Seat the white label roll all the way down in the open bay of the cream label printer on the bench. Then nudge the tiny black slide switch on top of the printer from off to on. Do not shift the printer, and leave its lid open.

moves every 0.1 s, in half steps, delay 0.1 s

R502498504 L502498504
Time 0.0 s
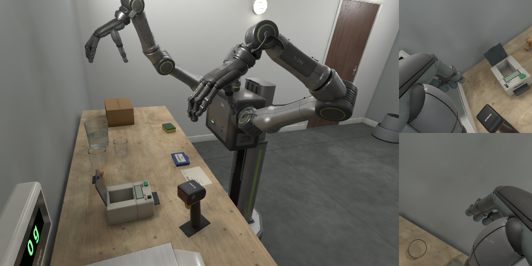C525 R405540503500600500406500465114t518487647i525624648m505625649r485625645l467623622e454548565 L513560415500600500594500535114t518513647i525376648m505376649r485375645l467377622e611548429

R502496504 L502494504
R502488504e504486498 L502486504e498490499
R504476505e501476498 L502474504e498480496
R504462505e501462498 L502462504e497468493
R504450505e506448499 L502450504e499450502
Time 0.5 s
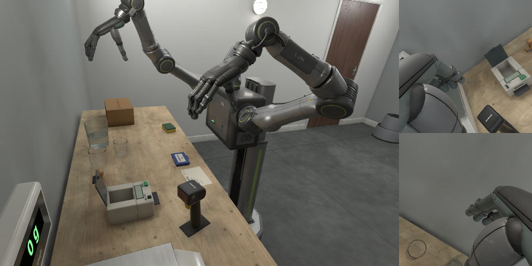C525 R405538503500600500406500465114t518487647i525624648m505625649r485625645l467623622e455546565 L513558415500600500594500535114t518513647i525376648m505376649r485375645l467377622e611546429

R502440504e512434500 L502438504e501432513
R501434506e514428500 L502434504e502426516
R503434507e514430500 L502434504e500430512
R503440507e508438498 L502440504e498440503
R502446504e504444498 L501444503e497446498
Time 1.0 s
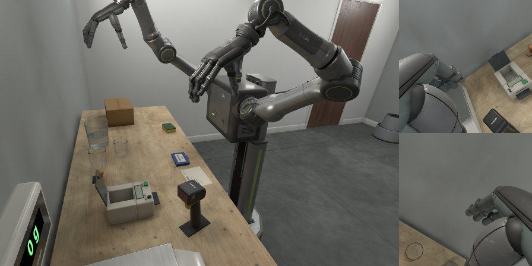C525 R405524503500600500406500465114t518487647i525624648m505625649r485625645l467623622e456533565 L513544415500600500594500535114t518513647i525376648m505376649r485375645l467377622e611533431

R501448503e502446497 L501446503e498448496
R502446504e504446498 L502446504e497448498
R504444505e506442499 L502444504e497446501
R503446507e504446498 L504446505e498450496
R503448507e502448497 L504446505e498450496
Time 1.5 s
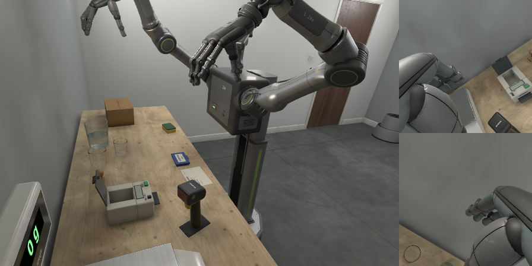C525 R405514503500600500406500465114t518487647i525624648m505625649r485625645l467623622e456521565 L513534415500600500594500535114t518513647i525376648m505376649r485375645l467377622e611521431

R501450506e502448497 L502448504e496452495
R502446504e507444497 L501446503e497446501
R502448504e504446498 L501448503e497448498
R504444505e506442499 L502444504e497446501
R504446505e504444498 L504444505e497448498
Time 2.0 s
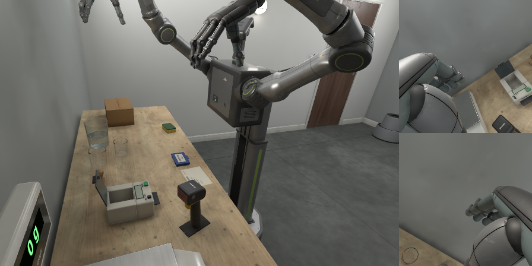C525 R405501503500600500406500465114t518487647i525624648m505625649r485625645l467623622e456510565 L513521415500600500594500535114t518513647i525376648m505376649r485375645l467377622e611509431

R504446505e504444498 L504444505e498446499
R503450507e502450497 L502448504e497454493
R501458506e493462496 L502458504e493468481
R501472506e493474496 L502470504e494482480
R502486504 Le494492487
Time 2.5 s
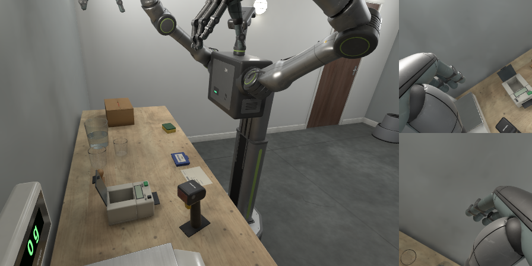C525 R405491503500600500406500465114t518487647i525624648m505625649r485625645l467623622e455500565 L513511415500600500594500535114t518513647i525376648m505376649r485375645l467377622e611499430

hold
hold
hold
hold
hold
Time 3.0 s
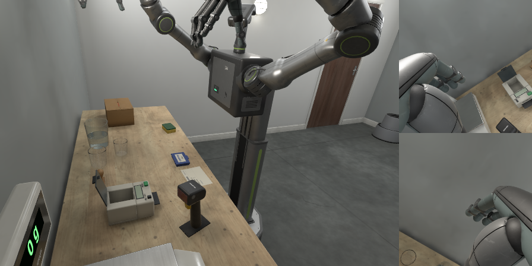C525 R405490503500600500406500465114t518487647i525624648m505625649r485625645l467623622e454499565 L513510415500600500594500535114t518513647i525376648m505376649r485375645l467377622e611498428

hold
Lm500501500
R502498504 Li498500500m500518499r500510501l500502501
Li495500500m500548485r500544495l502524508
Li494500499m502563458r502573464l506560497
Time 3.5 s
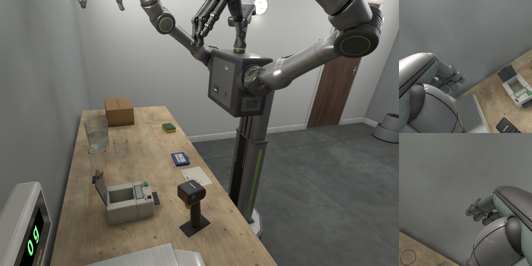C525 R405490503500600500406500465114t518487647i525624648m505625649r485625645l467623622e454499565 L513510415500600500594500535113t518513647i524376648m505389648r485383645l467380624e611498428

Lm503548445r503560441l509571465
Lm503521459r502527448l506545443
Lm501505482r501504475l502513458
Li499500500m500501494l500499481
Lr500500497
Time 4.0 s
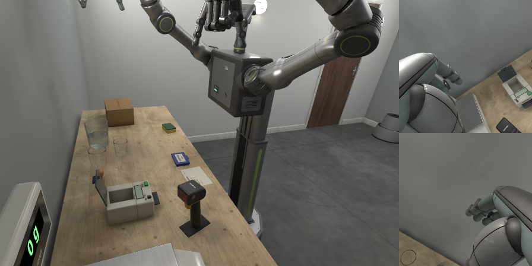C525 R405490503500600500406500465114t518487647i525624648m505625649r485625645l467623622e454498565 L513510415500600500594500535083t518513647i519376647m508448590r488453584l475455577e611498429

L501502506t500498501i500509502m500500499r500499495l500500497
L497514505499502497500t500494501i500512502
L492534505499504494500t500491501i500513501
L485562505499506490500t500489501i500511500
L478588507499508487500t500491500i500510500
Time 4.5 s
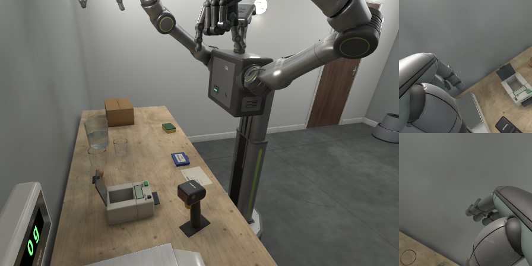C525 R405490503500600500406500465114t518487647i525624648m505625649r485625645l467623622e454498565 L512513415502600500594498534069t518506648i518390649m508448588r488452579l474454571e610499428

L473608509498510484500i500510500
L472618513496510483500t500497499i500511500e463572447
L471624519495512485500t500495500i500511500e466566454
L470628524496512488500t500491500i500511500
L474630526497512491500t500490500i500510500
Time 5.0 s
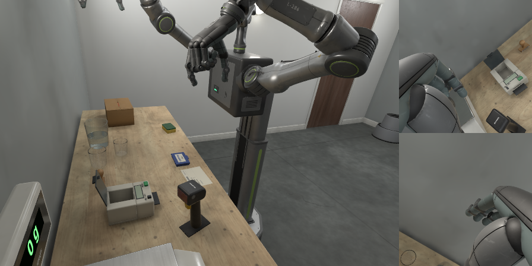C525 R405490503500600500406500465114t518487647i525624648m505625649r485625645l467623622e454498565 L506538416513599497596488527050t518495648i518408649m508448588r488452579l474454571e603511418

L475632527497512493500t500490500i500510500
L479630529498512496500t500490500i500511500
L478630531499512497500t500489500i500506500
L480630535498510499500t500489500i500505500
L479630536500510500500t500489500i500503500
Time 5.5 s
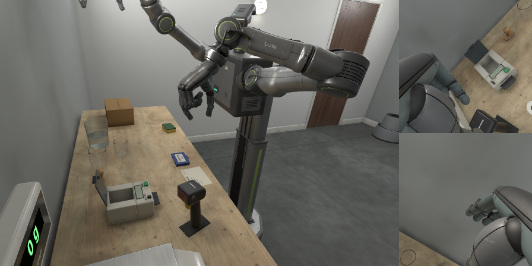C525 R405490503500600500406500465114t518487647i525624648m505625649r485625645l467623622e454499565 L500567422518598495597483519026t518479648i518422649m508448588r488452579l474454571e598525411

L483630537499510502500t500489500
L487628539501508503500t500498499i500503499
L491628539501506506500t500492498i501510497m500500498r500500498l501499498
L493628541502504508500t500498500i499500500m499500500r500500499l501500500
L497630538502502511500t500497501i499497501m500500501
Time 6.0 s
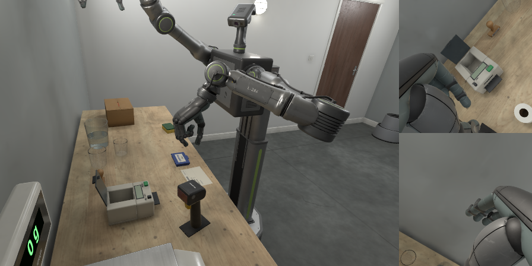C525 R405490503500600500406500465114t518487647i525624648m505625649r485625645l467623622e454499565 L496596429516599494598485513009t518466647i519430648m508448587r488452578l475453570e591555405

L498630537504498512500t500499500i500498500m500500501
L501630534505492515500t500499500i500498500r500500501
L505628532505488515500t500499500
L509620530505484515500
L512606525503484514500
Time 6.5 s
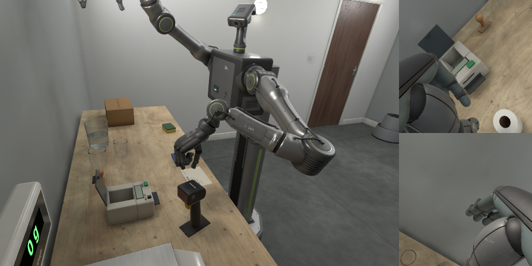C525 R405490503500600500406500465114t518487647i525624648m505625649r485625645l467623622e454498565 L495625436507600498598494516010t518465648i519425649m507448588r488452579l475454571e594587410

L513580520502484511500
L512554515500488507500
L506528509
hold
hold
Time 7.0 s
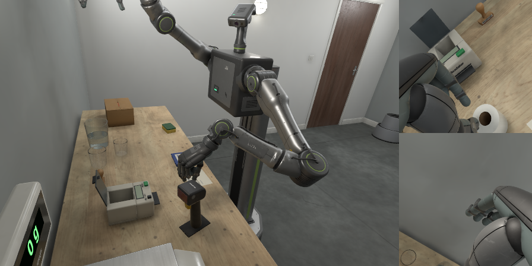C525 R405490503500600500406500465114t518487647i525624648m505625649r485625645l467623622e454498565 L497639439500600500597500525010t518464648i518425649m507448588r488452579l475454571e601609422

hold
hold
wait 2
L502496504
L502494504
hold
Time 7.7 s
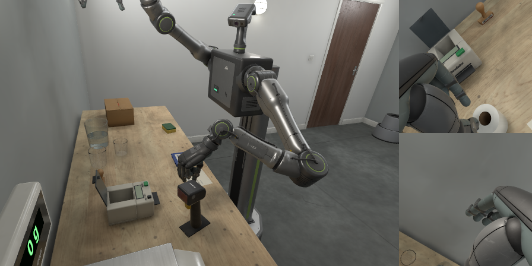C525 R405490503500600500406500465114t518487647i525624648m505625649r485625645l467623622e454498565 L497639439501600499597500525010t518464648i518425649m507448588r488452579l475454571e601609422

L502496504
hold
hold
L495508504
L488520504502500501500
L480534506
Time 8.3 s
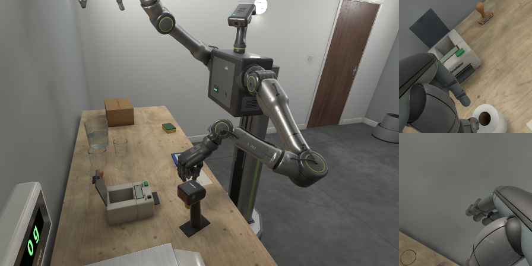C525 R405490503500600500406500465114t518487647i525624648m505625649r485625645l467623622e454498565 L497640440500600499597500525010t518464648i518425649m507448588r488452579l475454571e601609422

L478544505
L482544502
L491540503
L496534502499498502500
L501528503
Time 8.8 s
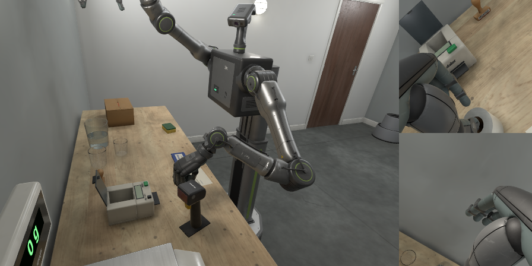C525 R405490503500600500406500465114t518487647i525624648m505625649r485625645l467623622e454498565 L493649440500600501597500525010t518464648i518425649m507448588r488452579l475454571e597623431

L501516503
hold
hold
hold
hold
hold
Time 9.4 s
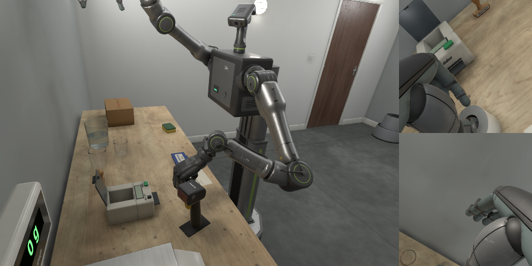C525 R405490503500600500406500465114t518487647i525624648m505625649r485625645l467623622e454498565 L492652440500600500597500526010t518464648i518425649m507448588r488452579l475454571e598626434

Lt500497500i500502500
Lt500495500i500503500
Li500503500
Lt500495500i500504500
Lt499495500
Lt499500500i500504500
Lt500496499i500503499r500500499l500500499
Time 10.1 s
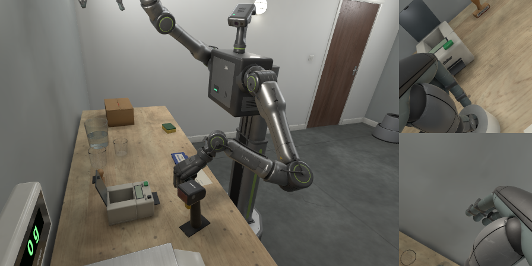C525 R405490503500600500406500465114t518487647i525624648m505625649r485625645l467623622e454498565 L493652440500600500597500526002t518459648i519429649m507448588r488452579l475454571e598626434

Lt501491497i501508497m500500496r500500496l500500497
Lt502485495i502511496l501500497
Lm500500496r500500496l501499497
L502490504i502512496m500500496r500500497l501499497
L501476503m500500496r500500497l501499497
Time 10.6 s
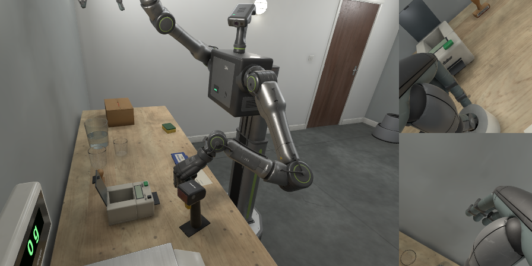C525 R405490503500600500406500465114t518487647i525624648m505625649r485625645l467623622e454498565 L492652440500600500597500526000t518457648i519430649m508448585r488452575l475454568e598626434

L497452501m500500496r500500497l500499497
L491426496500496500500m500500496r500499497l500500497
L476404489500490500500
L460396484500484500500m500500497r500499497l500499497
L439402472498478499500m500499497
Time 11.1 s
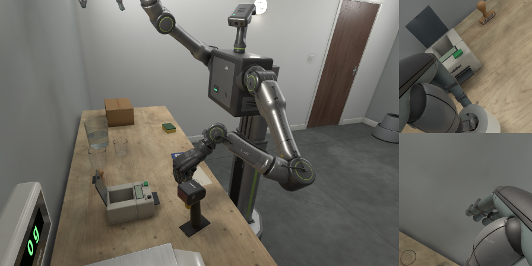C525 R405490503500600500406500465114t518487647i525624648m505625649r485625645l467623622e454498565 L491641439499600500596501528000t518457648i519430649m508448578r488452570l475453563e594618426

L419418464498472499500
L402442456500466500500m500499498r499499498l500499499
L391464451500464500500
L386482447500462500500
L383492445498462499500r500498499
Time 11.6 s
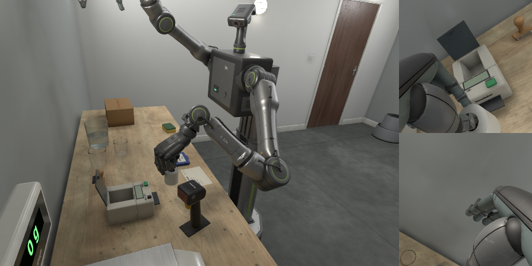C525 R405490503500600500406500465114t518487647i525624648m505625649r485625645l467623622e454499565 L473626430499600501588500548001t518457648i519430649m508446575r488450567l474451561e567618423

L386498447498462499500
L393500452498464499500
L412500459497470501500
L433498471497476501500
L460498481
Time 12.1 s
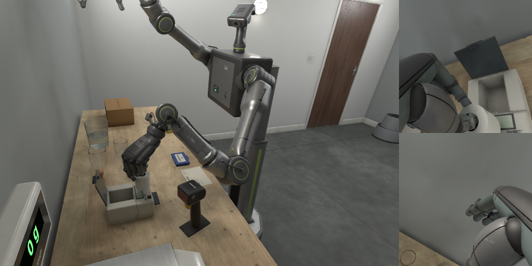C525 R405490503500600500406500465114t518487647i525624648m505625649r485625645l467623622e454499565 L451625420500600502573499568001t518457648i519430649m508446575r488449566l474451560e537622434

L481498492497492501500
hold
hold
L501498503497500501500
hold
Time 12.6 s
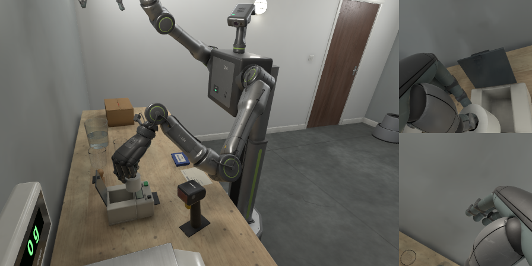C525 R405490503500600500406500465114t518487647i525624648m505625649r485625645l467623622e454498565 L444625416500600501567499574001t518457648i519430649m508446575r488449566l474451560e530622436

hold
L490500501
L477504499
L459510497
L452514497
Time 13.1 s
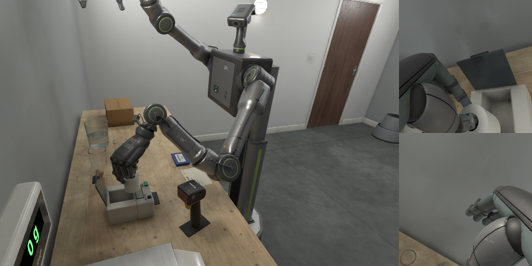C525 R405490503500600500406500465114t518487647i525624648m505625649r485625645l467623622e454498565 L442626416500600500567500574001t518457648i519430649m508446575r488449566l474451560e529622437

L458522499
L473530501
L489536502
L501538503
L505542503
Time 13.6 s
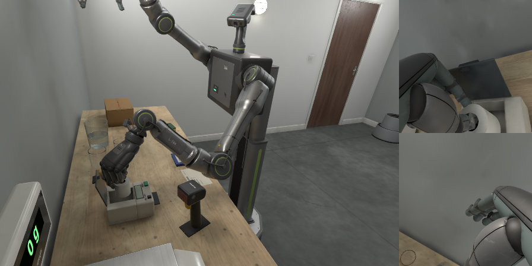C525 R405490503500600500406500465114t518487647i525624648m505625649r485625645l467623622e454498565 L434632415500600500567500574001t518457648i519430649m508446575r488449566l474451560e524624442

L507544504
L506546506
L506544506
L505542503
L505536503
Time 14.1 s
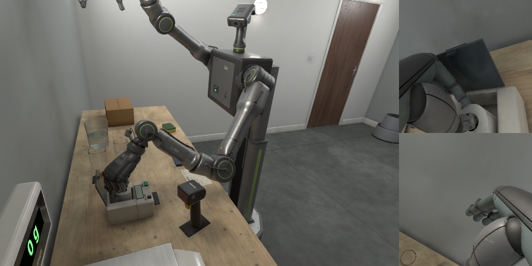C525 R405490503500600500406500465114t518487647i525624648m505625649r485625645l467623622e454498565 L435641415500600500567500574001t518457648i519430649m508446575r488449566l474451560e527629446

L503528502
L502522504
L502512504
hold
hold
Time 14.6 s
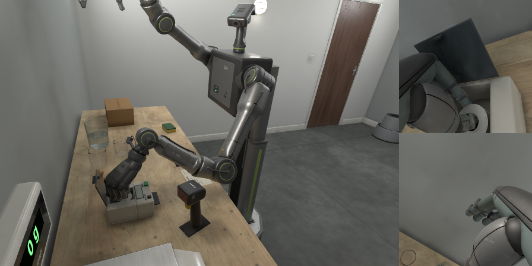C525 R405490503500600500406500465114t518487647i525624648m505625649r485625645l467623622e454498565 L435648415500600500567500574001t518457648i519430649m508446575r488449566l474451560e530632448

L501498503t501491497i501509497
Lt500497499i500503499
L501496503t500501500i500499500
L501494503
L501484503i500499500
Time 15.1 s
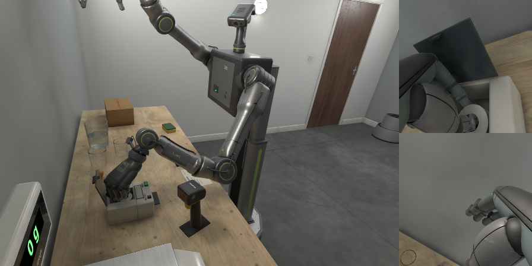C525 R405490503500600500406500465114t518487647i525624648m505625649r485625645l467623622e454498564 L435649416500600500567500574004t518459648i519429649m508446575r488449566l474451560e530633448

L502470501t500501500i500499500
L505448503i500498500
L509436504
L527440503t500502500i500499500m500502504r500502505l501502504
L545454501t500502500m500501504r500502504l500502504
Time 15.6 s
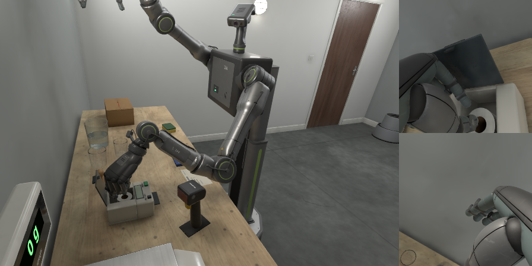C525 R405490503500600500406500465114t518487647i525624648m505625649r485625645l467623622e454498564 L436640416500600500567500574006t518460648i519427649m508446575r488449566l474451560e528630446

L572472499t500502500m500501509r500502508l501502507
L593486496m500500505r500501505
L607494493i499500500m500503505r500500504l500500504
L609498494m500501504r500500502l500500502
L598504497r500500502l500500502
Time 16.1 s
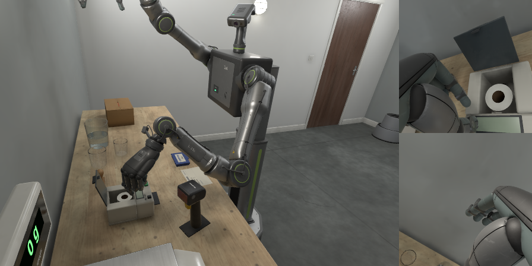C525 R405490503500600500406500465114t518487647i525624648m505625649r485625645l467623622e454498564 L453636414499600499567501574006t518462648i518426649m508450584r488451575l474453569e541628437

L579514499m499498503r500500502
L551524502m499499502l501500501
L528530504r500501502l501500501
L513524506m500500501
hold
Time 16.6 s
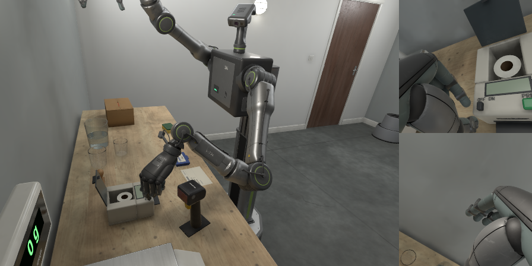C525 R405490503500600500406500465114t518487647i525624648m505625649r485625645l467623622e454498565 L466640414500600500567500574007t518462648i518426649m507448588r488452578l475453571e559628432

hold
hold
hold
L499496509
L497496515
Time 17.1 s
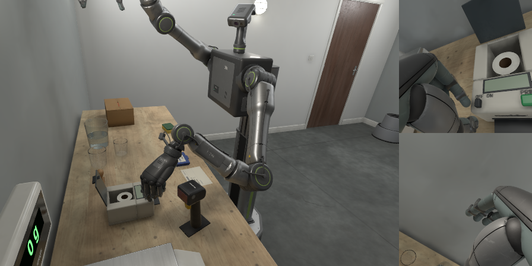C525 R405490503500600500406500465114t518487647i525624648m505625649r485625645l467623622e454498565 L467641414500600500567500574007t518462648i518426649m507448588r488452579l475453571e560629433

L497496519
L497496519
L497498519
L495498518
L494498520i500501500
